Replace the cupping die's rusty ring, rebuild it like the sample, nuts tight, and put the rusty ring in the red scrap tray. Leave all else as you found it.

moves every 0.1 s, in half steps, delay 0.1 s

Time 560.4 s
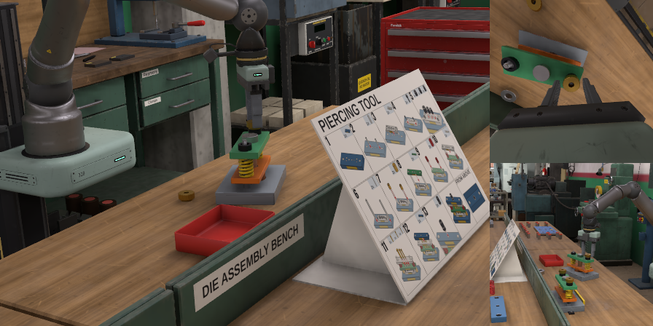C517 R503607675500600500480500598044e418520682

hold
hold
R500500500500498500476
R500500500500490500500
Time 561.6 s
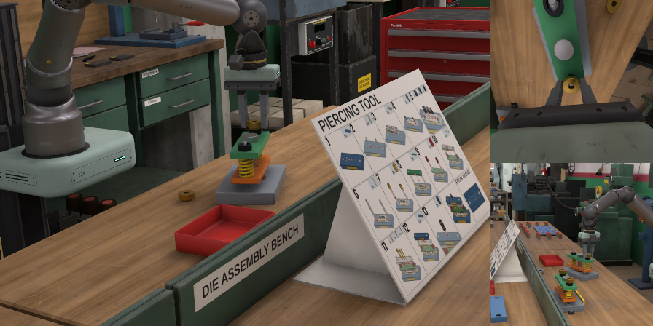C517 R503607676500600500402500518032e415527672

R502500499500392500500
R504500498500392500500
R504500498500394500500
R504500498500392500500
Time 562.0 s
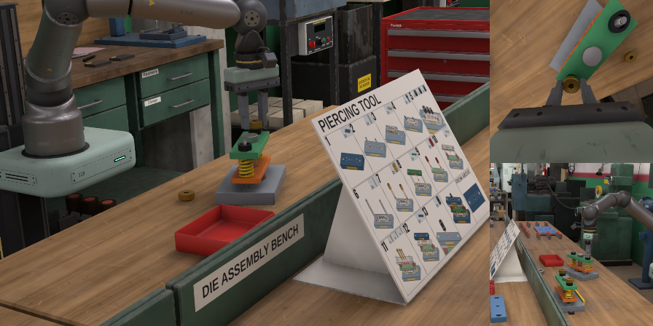C517 R503607675500600500420500440032e414534666

R504500498500392500500
R504500498500392500500
R504500500500392500500
R504500500500392500500
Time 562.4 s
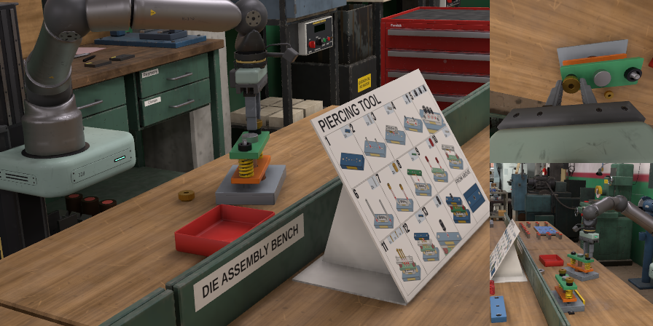C517 R503607675500600500490500400032e414541661

R504500500502392499500
R504500500502392499500e503536481
R504500500502392499500
R505500502502392499500
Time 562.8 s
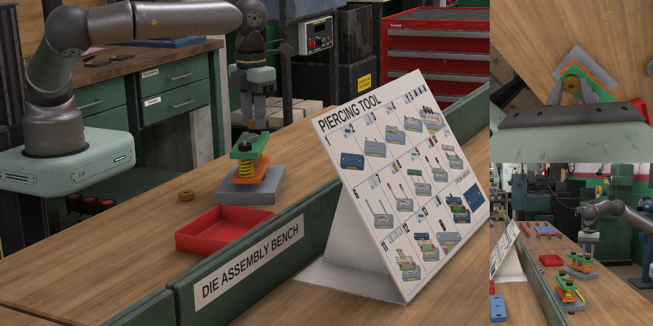C517 R503607675500600500567500425032e415548657

R503500503502392499500
R503500503502392499500e503510497
R503500503502392499500
R503500503500392500500e500500500
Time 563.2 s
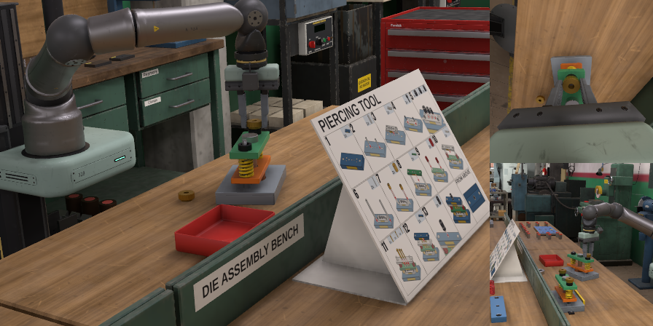C517 R503607675500600500600500499032e415553654

R502500504500392500500e499494503
R501500502500394500500
R501500502502402499500e500500500
R501500502502418499500
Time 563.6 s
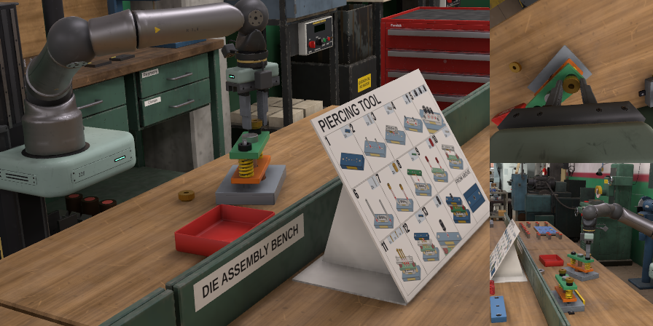C517 R503607675500600500570500571032e416554654

R501500502500452500500
Re498498501
hold
hold
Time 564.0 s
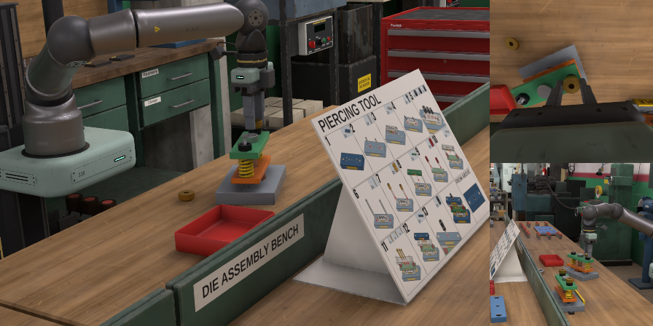C517 R503607675500600500546500589032e416553654

R501500502502502499511
R501500502500510500500
R500500500500538500500
R500500500500568500500
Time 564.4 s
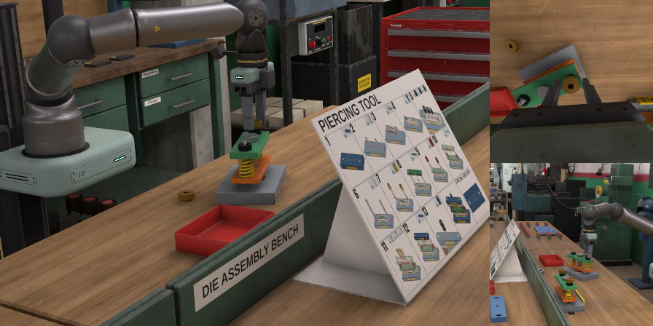C517 R503607675500600500552500585043e416553655

R500500500500592500500
R500500500500604500500
R500500500500608500500
R500498500500608500500
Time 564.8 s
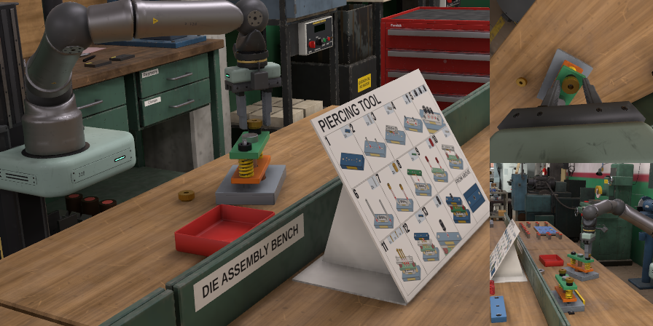C517 R503607675500600500595500530043e415547657

R500498500500608500500
R500500500500610500500
R500500500500610500500
R500500500500608500500
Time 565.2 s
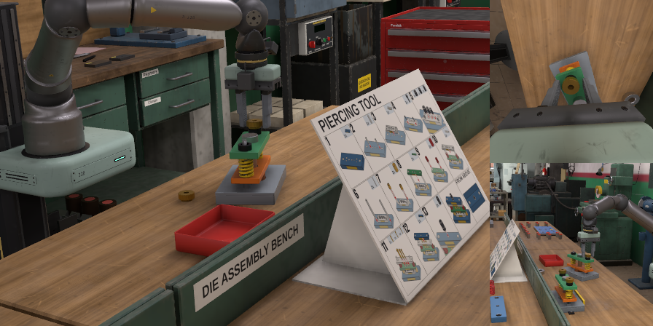C517 R503607675500600500586500449043e414539662

R499500498500608500500
R500500500500608500500
R500498500501608502500
R500498500501608502500
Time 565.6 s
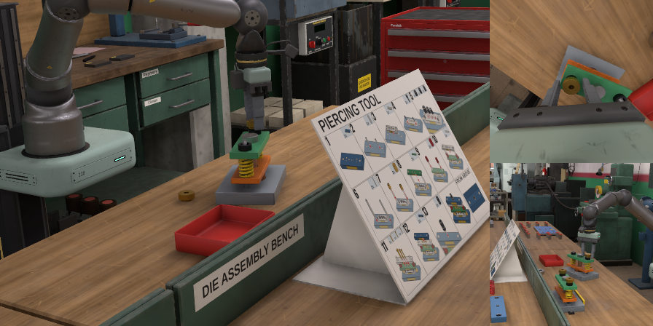C517 R503607675500600500520500402043e415532667

R500500500500610500500
R500500500500610500500
R500500500500608500500
R500500500500608500500e503486516
